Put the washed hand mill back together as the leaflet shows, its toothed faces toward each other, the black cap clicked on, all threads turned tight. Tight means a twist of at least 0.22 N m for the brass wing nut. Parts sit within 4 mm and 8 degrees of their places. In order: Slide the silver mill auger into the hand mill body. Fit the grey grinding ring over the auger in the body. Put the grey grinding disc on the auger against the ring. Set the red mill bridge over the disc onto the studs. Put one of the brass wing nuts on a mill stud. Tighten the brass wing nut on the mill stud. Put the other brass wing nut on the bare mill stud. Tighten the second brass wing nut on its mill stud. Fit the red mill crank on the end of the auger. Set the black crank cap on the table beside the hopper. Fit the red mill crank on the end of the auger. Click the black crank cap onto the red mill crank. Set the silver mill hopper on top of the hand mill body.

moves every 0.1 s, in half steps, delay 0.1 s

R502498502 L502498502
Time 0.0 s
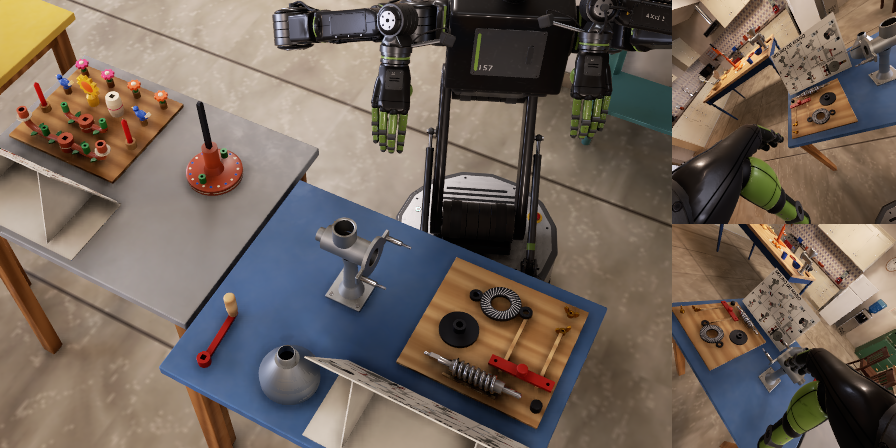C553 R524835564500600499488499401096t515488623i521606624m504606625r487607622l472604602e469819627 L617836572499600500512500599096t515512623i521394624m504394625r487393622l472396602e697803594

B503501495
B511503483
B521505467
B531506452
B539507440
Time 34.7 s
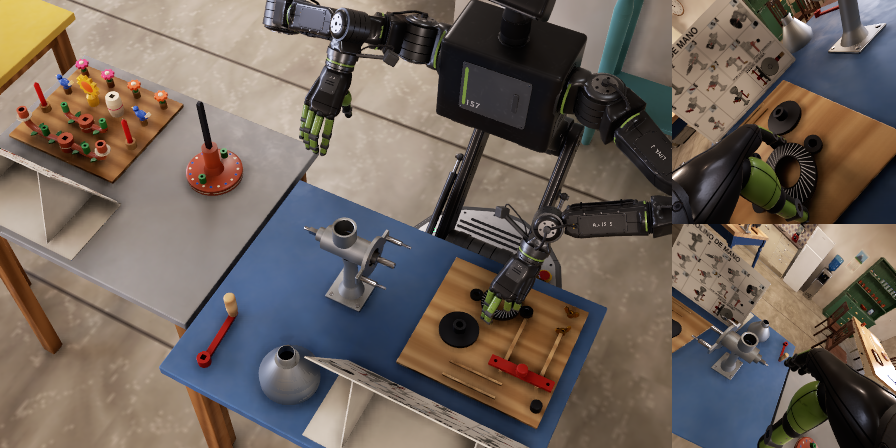C553 R491834563500600500450500413096t515488623i521606624m504606625r487607622l472604602e464820641 L580916506500600500569500573090t515506625i523401626m506401625r490460566l478461560e671846517

Lt500502500m500505500
Lm500505500
Lt500487501i500504501r500500499l501500499
Lt500475502i500509503m500509500r500500497l501500497
Lt501466500i499513503m500514499
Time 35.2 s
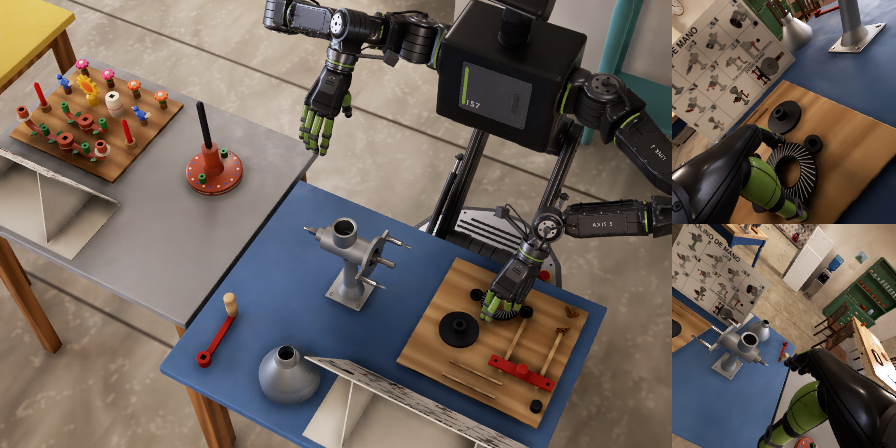C553 R490834563500600500450500413096t515488623i521606624m504606625r487607622l472604602e464820641 L580916506500600500569500573086t515504625i523401626m506404625r490460566l479461559e671846517

Lt501471500i499511502m500517499r500500497l501500497
Lm500518499r500500497l501499497
Lr500500497
Lr500500497l500500498
Lr500500497l500500498
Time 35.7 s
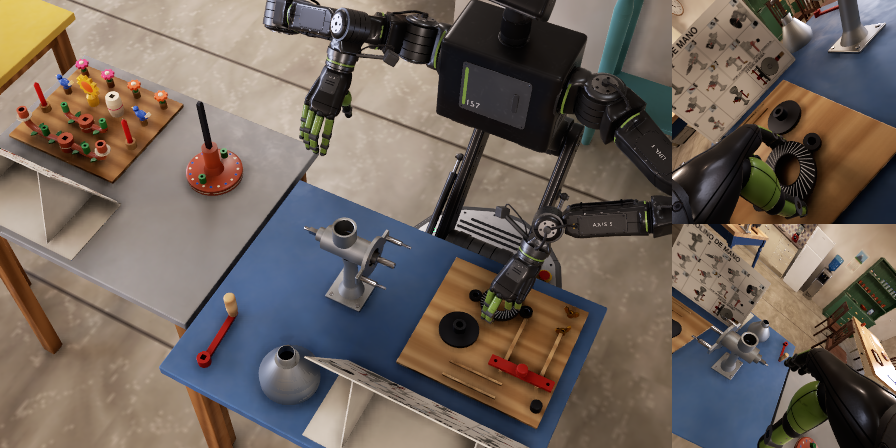C553 R491834563500600500450500413096t515488623i521606624m504606625r487607622l472604602e464820641 L580916506500600500569500573083t516501625i524403627m505404625r490460561l479460555e672846517

hold
R503502494 L500494502
R504510476500498500500 L500490502t500472500r500499498l500499499
R509520451498494498500 L500480500501494504500
R514532423498492498500 L500468500506488509500e509488506
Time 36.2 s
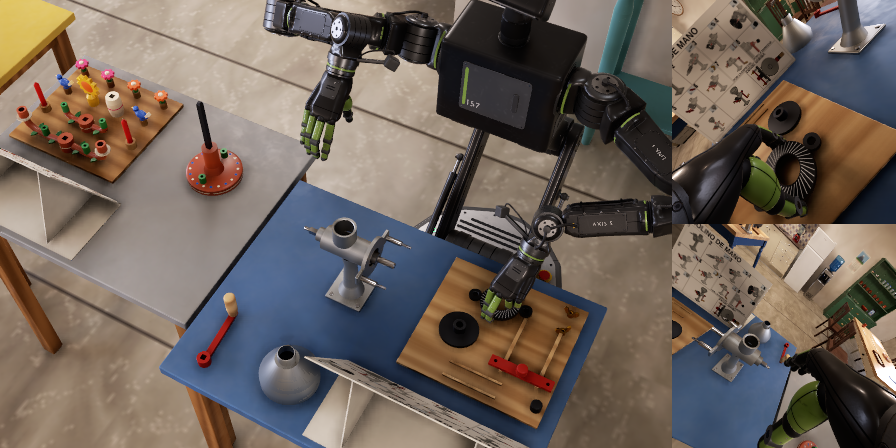C553 R491837557500600500452500412096t515488623i521606624m504606625r487607622l472604602e464820637 L580914506499600500568500574083t516501625i523403627m505404625r490460557l479459552e672846517

R517542402496490497500 L494462499513478519500m501517499r499499499l500499499e513484506
R517548391497490495500 L486458498521466528500e513494508
R517550391497490495500 L478458496529458534500e509500506
R517544395494490497500 L467454494534454535500t499472500r500498499e500502500
R513540413496490497500 L454456494539456533500e487502492
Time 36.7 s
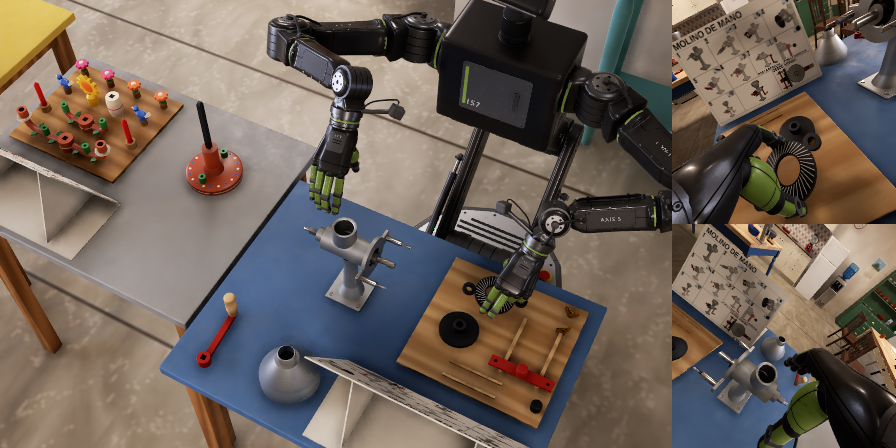C553 R495848531504600499460500408096t515488623i521606624m504606625r487607622l472604602e466822621 L575905505476596515545498589083t515501625i523403627m506404625r490459556l478458551e675844519

R509526439 L444458494541456532500
R504514464496498499500 L438458493543458530500
L434456492548462529500
L432458492552464526500t502472500
L430458494555468524500
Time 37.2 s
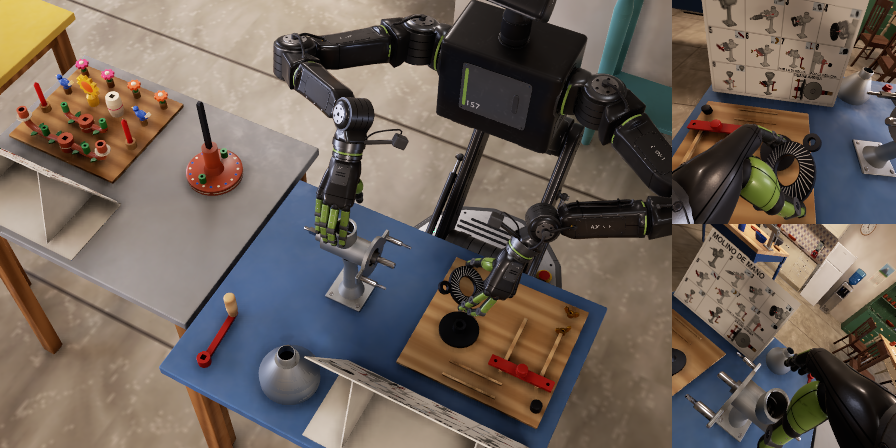C553 R497854519505600497463499407096t515488623i521606624m504606625r487607622l472604602e470825610 L558894503441573535513466593083t513501625i523403627m506404626r490457556l478458551e668845515

L430460494557470524500
L432462492559474523500
L438464495559478521500
L441466500561482521500t503472500m501518499
L446474505562486519500
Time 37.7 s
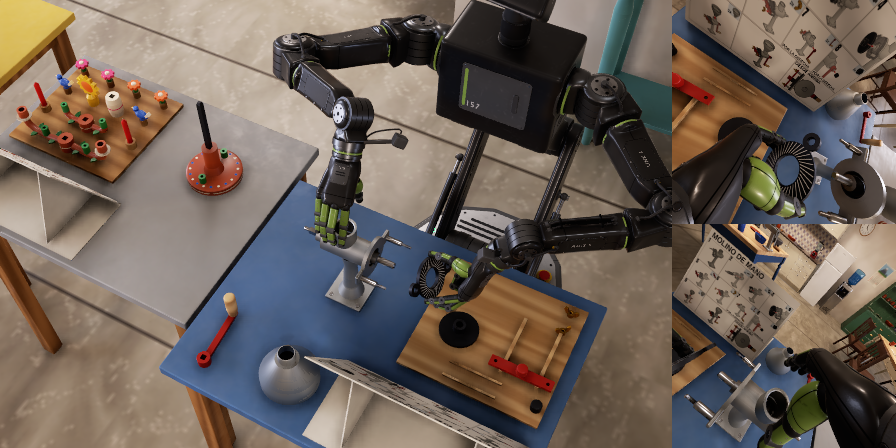C553 R497854519505600497463499407096t515488623i521606624m504606625r487607622l472604602e470825610 L537882502418531548505419559083t514501625i523402627m506404626r490457556l478458551e653849511

L452482510560490519500e462532497
L463488512550494515500e468526498
L476492508537496511500e478524500
L489496506521498508500
L495494505508500503500
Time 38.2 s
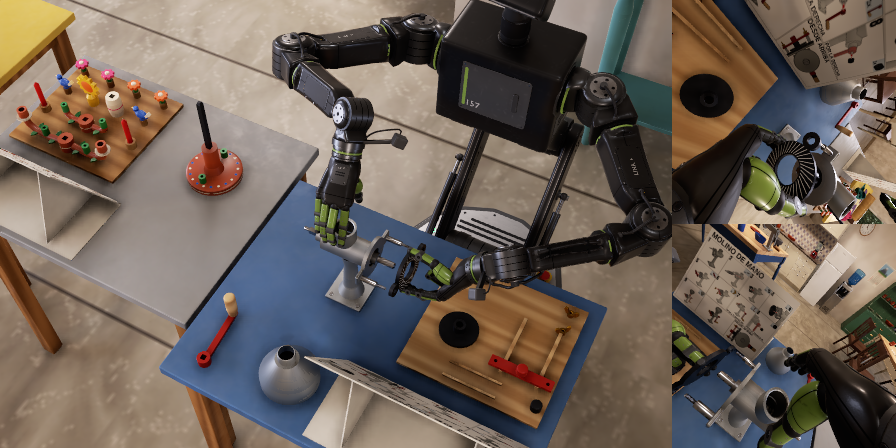C553 R497854519505600497463499407096t515488623i521606624m504606625r487607622l472604602e469825610 L528879503413502550512404524083t515500625i524402627m506404626r490457556l478458551e647855510

hold
L502496502500500500500
hold
L497498504500500502500
L493498507499498504500
L482498509497496506500
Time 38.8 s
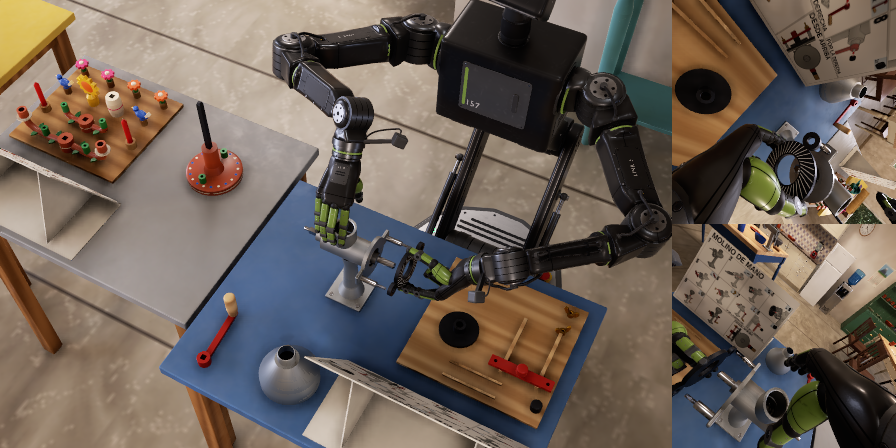C553 R497854519505600497463499407096t515488623i521606624m504606625r487607622l472604602e469825610 L527879504413499550513403522083t515500625i524402627m506404626r490457556l478458551e646856510

R502498502 L473500514497494508500
L469500515496494509500
L473500515499494508500
L479498513
L488496508
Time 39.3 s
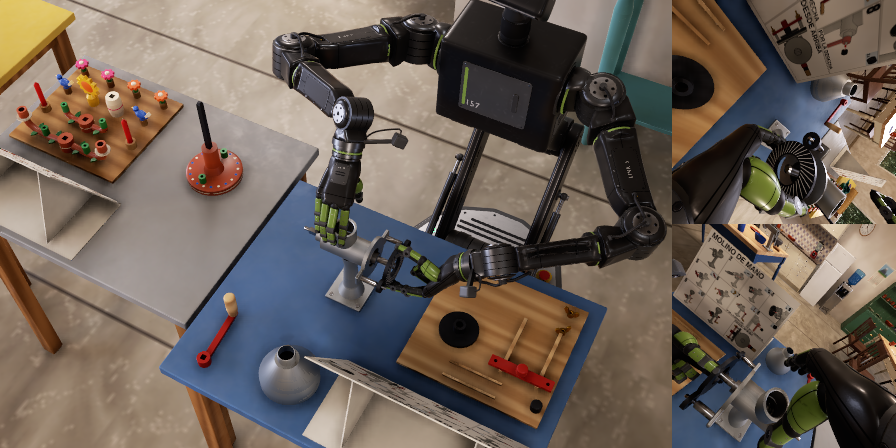C553 R497854519505600497463499407096t515488623i521606624m504606625r487607622l472604602e469825610 L521879506411495546519405525083t515500625i524402627m506404626r490457556l478458551e643858510

L495496505
hold
hold
hold
L497498504
L493498507
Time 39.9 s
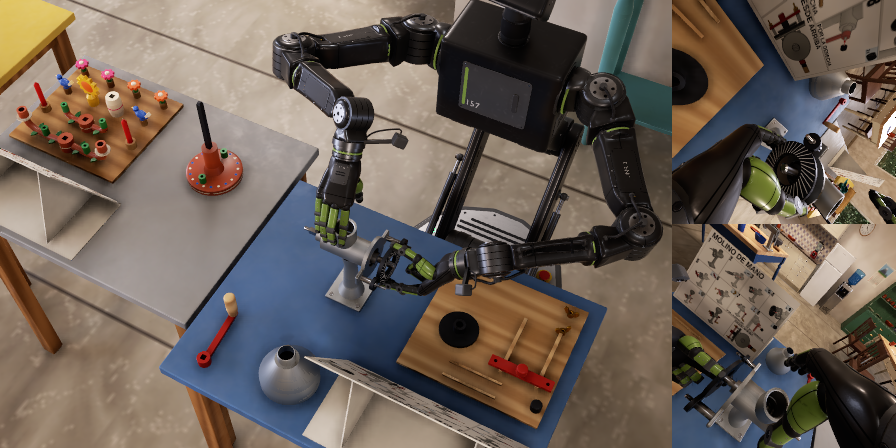C553 R497854519505600497463499407096t515488623i521606624m504606625r487607622l472604602e469825610 L519879507411494545519405525083t516501625i524402627m506404626r490457556l478458551e641858510

L486498512
L479498515
L477498516
L477498516
L476500518498500500500i498511502m501513499
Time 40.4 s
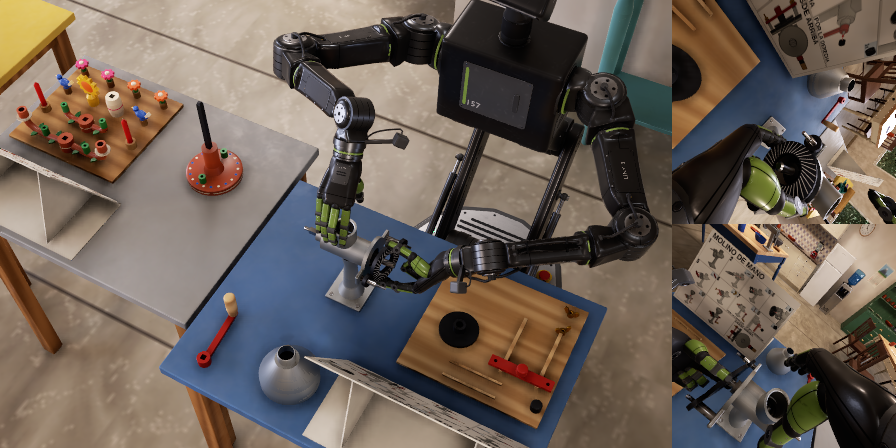C553 R498853519505600497463499407096t515488623i521606624m504606625r487607622l472604602e470825610 L516879509411494545519405525081t515501625i524402627m506408626r490457556l478458551e638858510

L474500518
L474498520
Lt502470499i499510502m500509499
L479500517
hold
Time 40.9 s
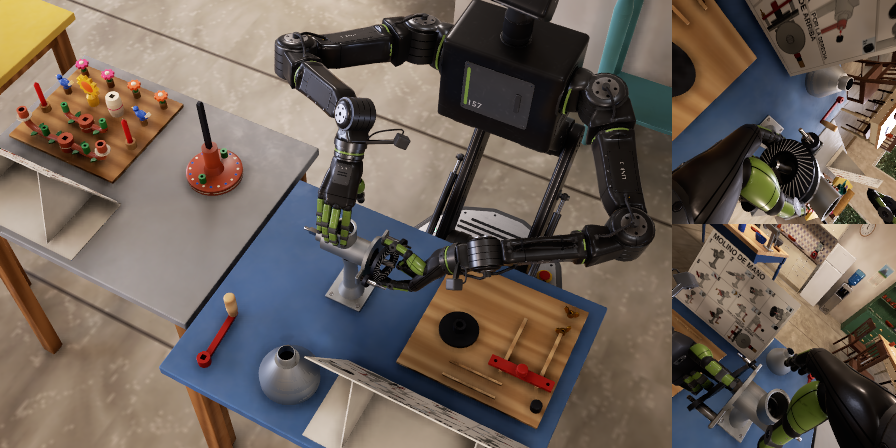C553 R497854519505600497463499407096t515488623i521606624m504606625r487607622l472604602e469825610 L514879509411494544519405526078t513500625i524399626m506414625r490457556l478458551e636858510

hold
hold
L488500512
L492500509502500500500
L499500506502498502500
L504500503501494504500
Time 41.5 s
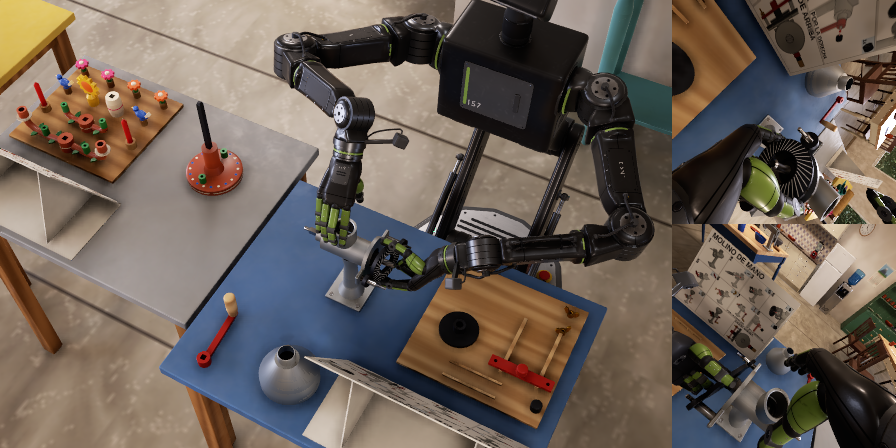C553 R497854519505600497463499407096t515488623i521606624m504606625r487607622l472604602e469825610 L514879509410494544519405526078t512499625i524398625m505414625r490457556l478458551e636858510

L506500501503490507500e514498500
L510500500505486507500
L513500498505486507500
L513502496505486509500t503474500i498515503
L515500497505488507500
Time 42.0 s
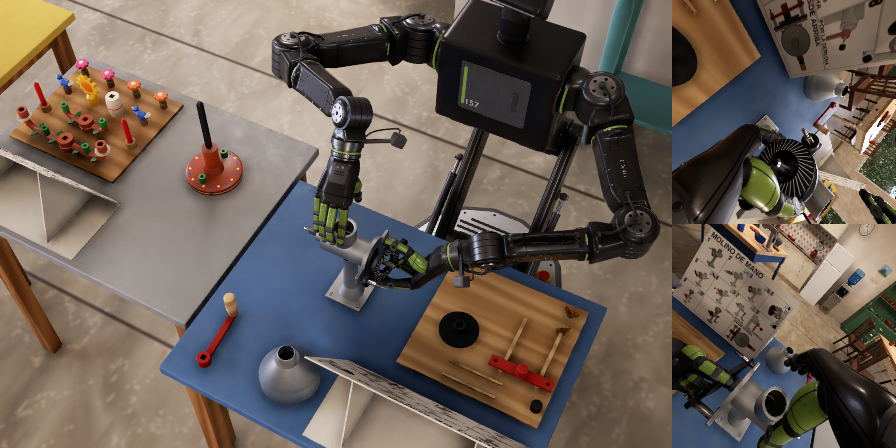C553 R496854519505600497463499407096t515488623i521606624m504606625r487607622l472604602e469825610 L514878509407487535522406526078t513498625i525397625m505413625r490457556l478458551e640857510

L515500497503492505500
L515500495
L513502494502498500500
hold
hold
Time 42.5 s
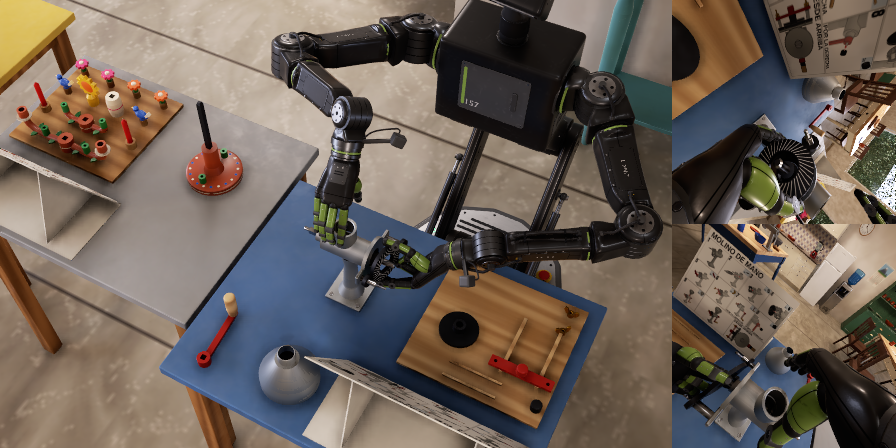C553 R497854519505600497463499407096t515488623i521606624m504606625r487607622l472604602e469825610 L515878509406484530524406525077t512497625i525398625m505413625r490457556l478458551e642857510

L511502496t502487501i499507502m500504500
L511502498t500501500i500501500m500501500
L506500499t500502500i500498500m500498500
L504498501500500500500t500503500i500497499m500496500
L502498502t501506500i499497499m500487500r500501502l500501501
Lt502508499m501483500r500503503l500501504
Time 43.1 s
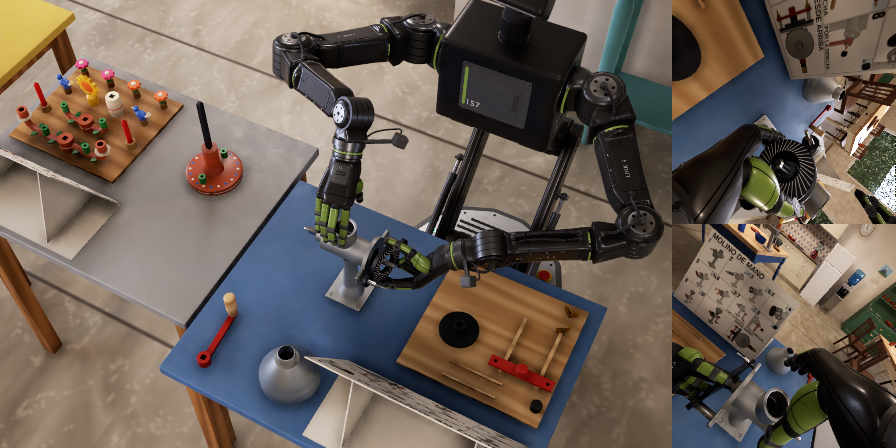C553 R497853519505600497463499407096t515488623i521606624m504606625r487607622l472604602e469825610 L515878509406483530525406525087t512503625i525395624m505407625r490458556l478459551e642857510

L506498499t503506499r500502506l500501503
L513498494i499500500m501496500r500501504l501501505
L526500488i499503501m501501500l500500503
L535500486m500502500r500500502l500500503
L533500486t500501500i500502501r500500502
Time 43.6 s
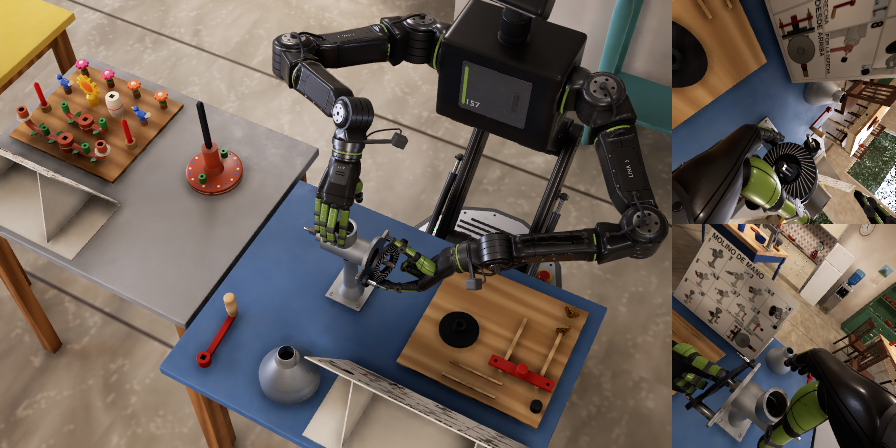C553 R497854519505600497463499407096t515488623i521606624m504606625r487607622l472604602e469825610 L519879507406484530524406525096t515509624i524396625m506395625r490460562l478460557e644858511

L524500490m500501500r500500502
L513500496r500500502l501500501
Lr500500502
Lr500500502
Ll500501501
Lt500493500i500505500m500506500
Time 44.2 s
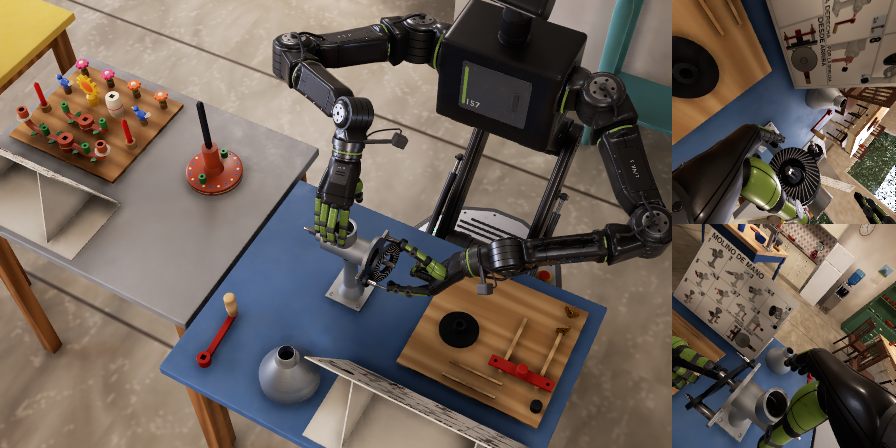C553 R497854519505600497463499407096t515488623i521606624m504606625r487607622l472604602e469825610 L523879505406484530524406525096t515509624i524397625m506396625r490460565l479460559e649859511

L498496498500504500500t500487500i500511500m500512500
L494496491499506496500t500487500i500511500m500512500
L487498481499510494500t500488500i500510500m500512500
L482496476499514492500t500486500i500511500m500512500
L481496472500516490500t500488500i500511500m500512500
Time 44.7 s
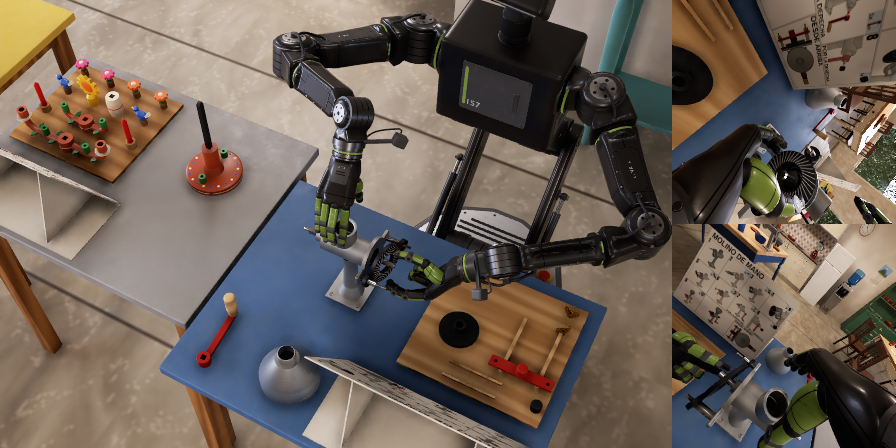C553 R497854519505600497463499407096t515488623i521606624m504606625r487607622l472604602e469825610 L521879502407487535522406524066t515493624i524412626m506412625r490460566l478461560e646860511

L479496472498518487500t500495500i500510500m500505500
L479496472498518487500t500497500i500505500m500505500
L479494472500516490500i500501500m500502500
L482496474500514490500t501491499i500503499m500506499r500500498l501500498
L485496481499512492500t500498500m500502500r500499500l501500500
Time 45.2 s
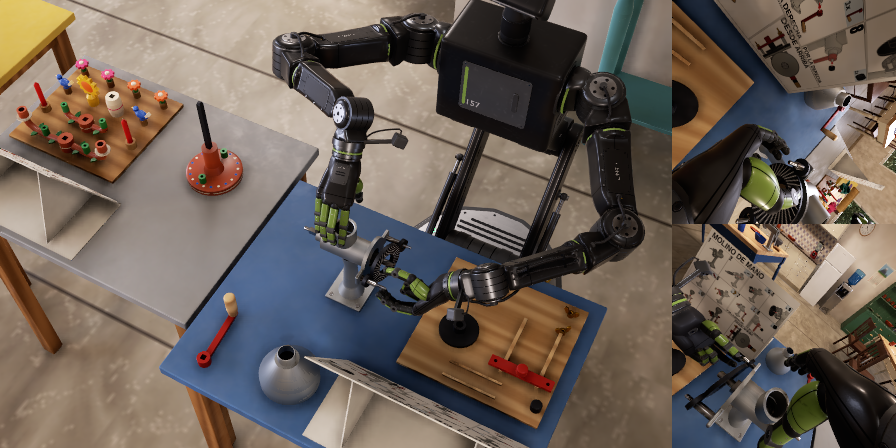C553 R497854519505600497463499407096t515488623i521606624m504606625r487607622l472604602e469825610 L515879495413496550516403521046t515483624i524422626m506422625r490460566l478461559e632859510

L492496488499506496500t501492499i500506499m500504499r500500498l500500499
L497498495498502498500t500504500i500499500m500499500r500500501l500500501
hold
L502496502500500500500i500497501m500498501
hold
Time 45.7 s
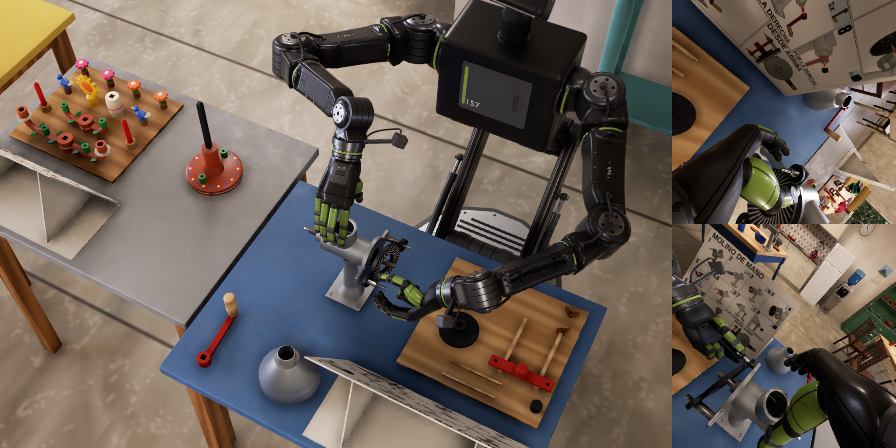C553 R497854519505600497463499407096t515488623i521606624m504606625r487607622l472604602e469825610 L513879492416500554513403521042t515482624i524424625m506424625r490460566l479461559e625857511

hold
L495498505
L488500510
L477500516e479496502
L472500519500500498500e475494504
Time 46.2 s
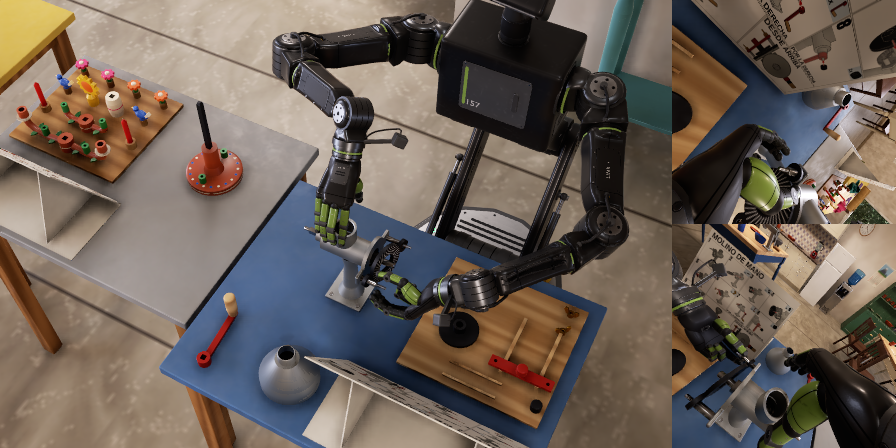C553 R497854519505600497463499407096t515488623i521606624m504606625r487607622l472604602e469825610 L511880494416500554513403521044t515483624i524424626m506424625r490460566l479461559e623857511

L474498518e477494504
L483498513
L493498507
L499498504
hold
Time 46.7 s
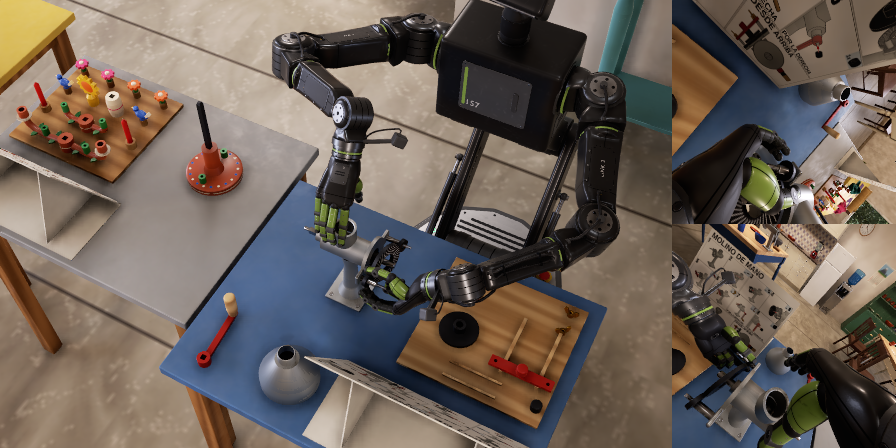C553 R497854519505600497463499407096t515488623i521606624m504606625r487607622l472604602e469825610 L506880497416500554513403520044t515483624i524424626m506424625r490460566l479461559e620856511

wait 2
Lt500495501i500506500m500505500
hold
Lt500495500i500506500m500505500
Lt500495500i500506500m500505500
Lt500495500i500506500m500505500
Li500506500m500505500
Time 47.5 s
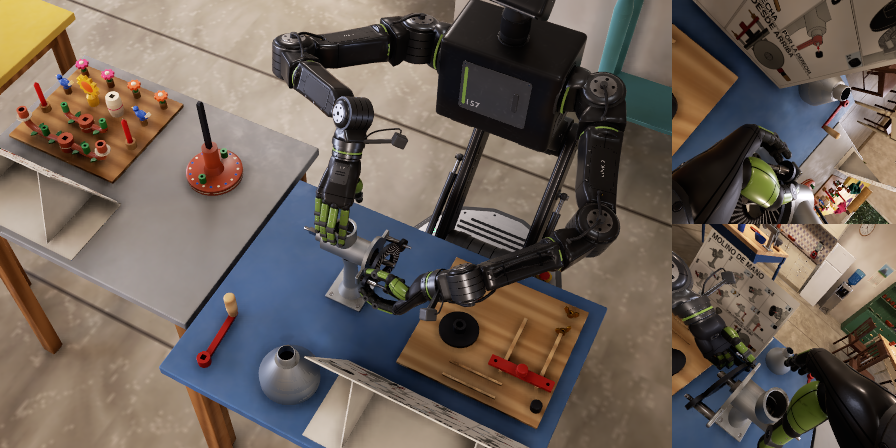C553 R497854519505600497463499407096t515488623i521606624m504606625r487607622l472604602e469825610 L506880497416500554513403520032t515477624i524431626m506430625r490460566l479461559e620856511

Lt500495500i500506500m500505500
Lt499495500i500506500m500505500
Lt500499500i500502500m500501500
Lt501489497i499506498m500505498r500500499l500500499
Lt502478492i498510495m500510495r500500497l500500497
Lt503470488i498514494m499514493l501500497
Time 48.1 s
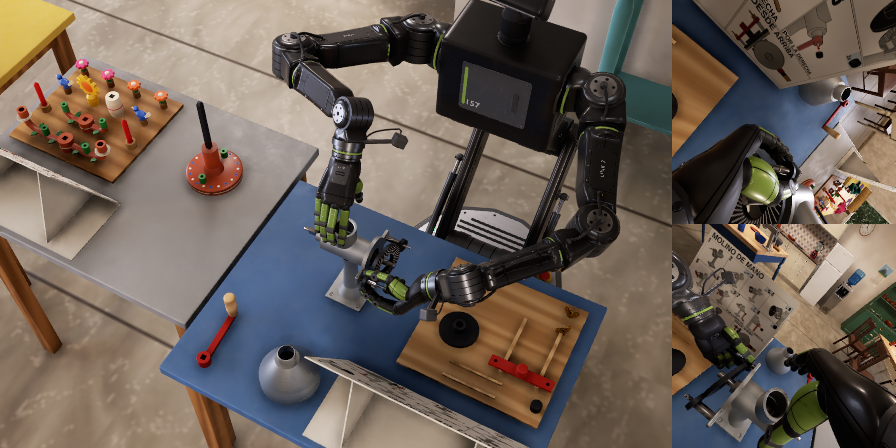C553 R497854519505600497463499407096t515488623i521606624m504606625r487607622l472604602e469825610 L506880496416500554513403520021t515473625i524438626m506435626r490460566l479461559e620856511

Lt502472489r500500497
Li497514495m499514494r500500497l501499498
Li497514495l500500498
Lr500500497l500500498
Ll500500498
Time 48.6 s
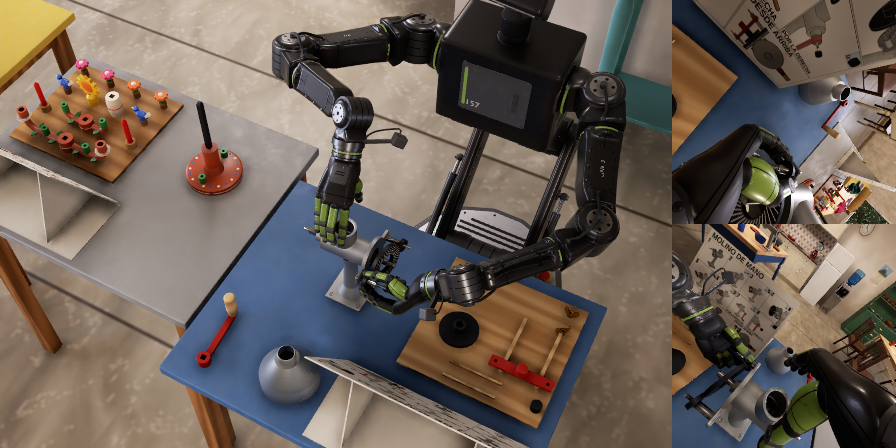C553 R497854519505600497463499407096t515488623i521606624m504606625r487607622l472604602e469825610 L506880497416500554513403520018t516471624i524439625m505436625r490460561l479460555e620856511

Lr500499497l500499498
L506498501500498500500
L508498501500494500500
L510498500500490500500r499499499l500499498
L514500499500488500500
L517500495500488500500
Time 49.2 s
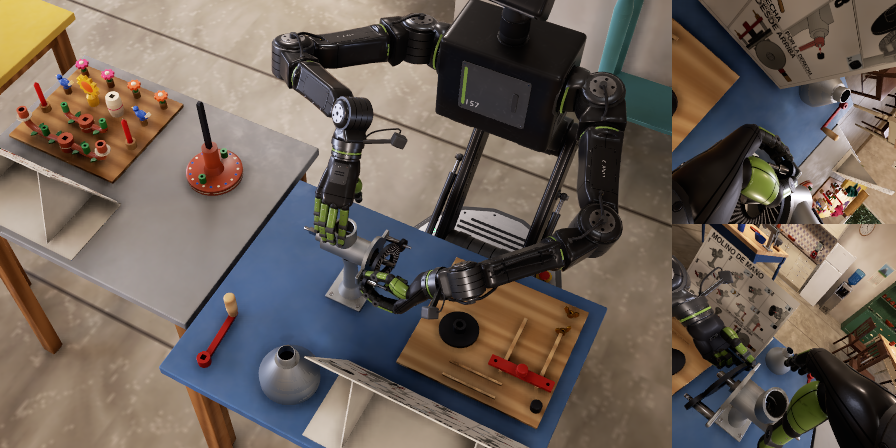C553 R497854519505600497463499407096t515488623i521606624m504606625r487607622l472604602e469825610 L506880497414500550512403521018t516471624i524439625m506436625r490459557l479459552e622856511

L521500494500486500500i497515495r500499499
L526500492500486500500
L528500491500488500500
L528500489500492498500
L526500490500494498500
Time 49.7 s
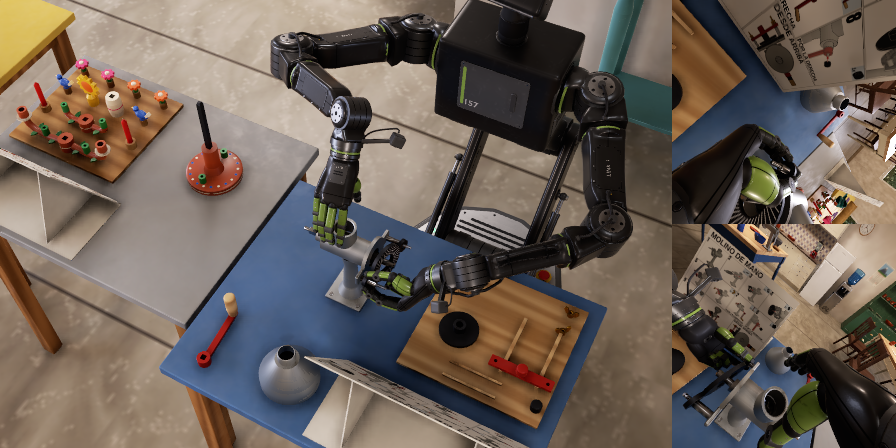C553 R496854519505600497463499407096t515488623i521606624m504606625r487607622l472604602e469824610 L508879496408500540510403522019t517471624i524438626m506436625r490458556l478459551e628855510

Lt501475491i498512496m500515494r500499499
Li499508497
Li499509496
L506502501t499480491i498510496m500510496
Lt499484493i499507497m500508497
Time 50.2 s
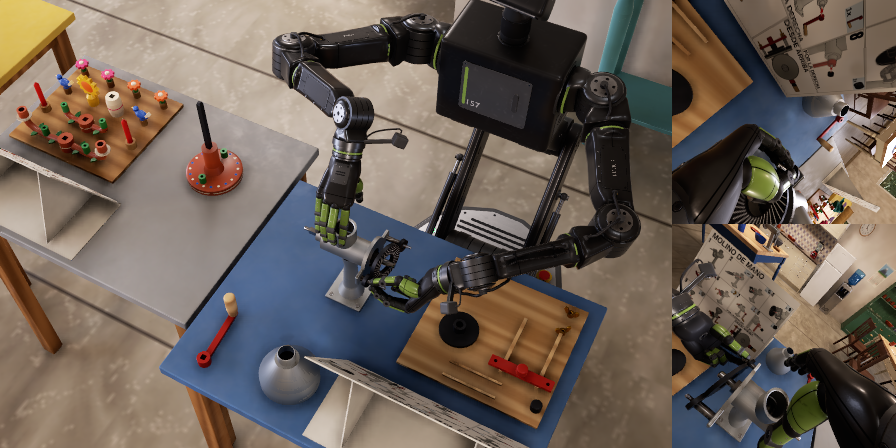C553 R497854519505600497463499407096t515488623i521606624m504606625r487607622l472604602e469825610 L510879494407500538509403522000t519461622i523448623m506443623r490457556l478459551e629855510

Lt500495498i499502499m500503499
Lt500501500i500498500m500499500
Lt500503500i500496500m500496500
Lt500504500i500495500m500494500
Lt497516501i501482501m500485501r500502504l500500503
Lt496519501i501482502r500501504l500501503
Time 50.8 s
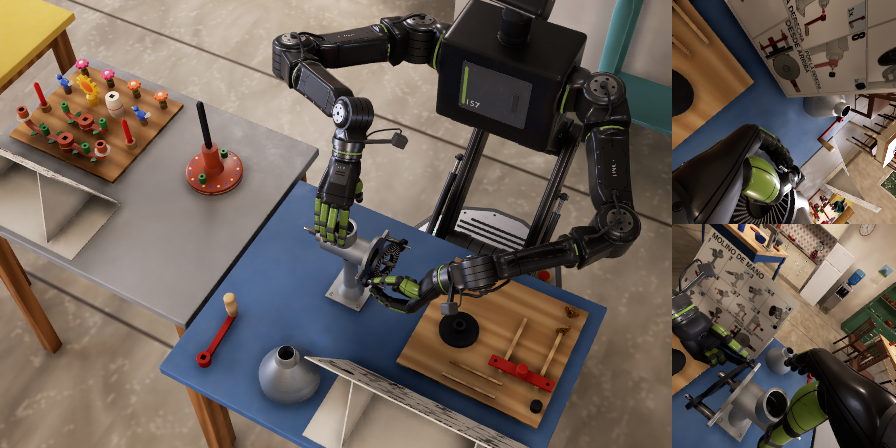C553 R497854519505600497463499407096t515488623i521606624m504606625r487607622l472604602e469825610 L511880494408500538509403522009t520465623i523444623m506440624r490457556l478459551e630855510

Lt496514501m500491501r500502507l501502506
Lt498504501l500501504
Lt499499500r500500504l500500503
Lm500499500r500500502l500500502
Lr500500502
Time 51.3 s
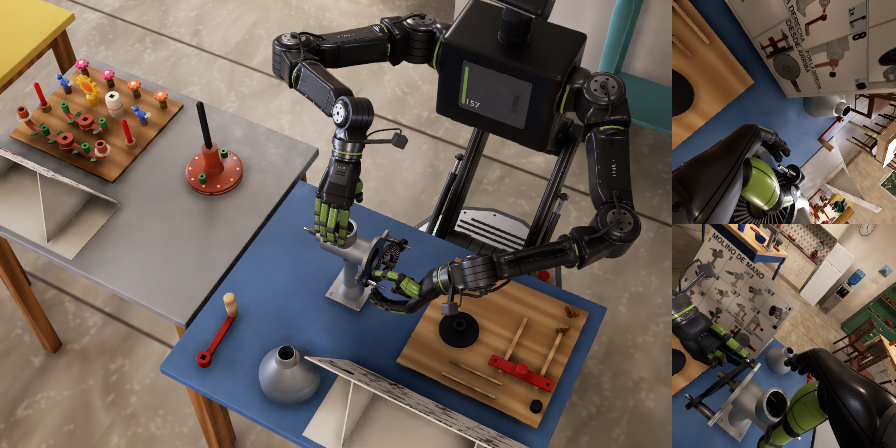C553 R497854519505600497463499407096t515488623i521606624m504606625r487607622l472604602e469825610 L511880494408500538509403522040t515481624i524426625m506427625r490459564l478460557e630855510

hold
L500498502500504500500r500500501l501500501
L500496502502506498500r500500501
L500498502503510494500
L498496500503514492500
L496496501503516492500
